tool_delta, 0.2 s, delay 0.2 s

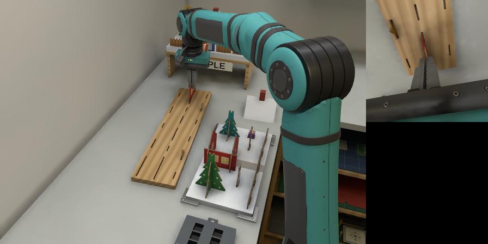R 24 607 1030, 0 100 0, -96 0 27, 2. Camera 1497, -1 60 80, 100 1 0

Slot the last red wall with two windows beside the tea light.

R533480420500500490498
